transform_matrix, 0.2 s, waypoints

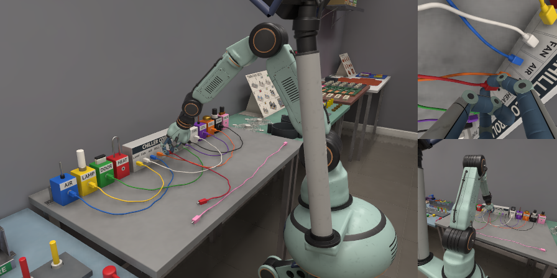R 539 60 873, 50 -1 -87, 87 -3 50, 18, tips 0 28 101, 11 2 143, -12 2 144. Base. Camera -253 933 1354, 53 -77 -34, -82 -57 1
matrix: 0.028 0.867 0.498 0.539 1.000 -0.026 -0.011 0.060 0.003 0.498 -0.867 0.873; gripper: 0.018; thumb: 0.000 0.028 0.101; index: 0.011 0.002 0.143; middle: -0.012 0.002 0.144
base: 0.000 0.000 0.000

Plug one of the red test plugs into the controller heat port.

matrix: 0.027 0.864 0.502 0.544 1.000 -0.026 -0.008 0.060 0.007 0.502 -0.865 0.867; gripper: 0.015; thumb: 0.000 0.028 0.100; index: -0.009 0.000 0.132; middle: 0.009 0.000 0.132
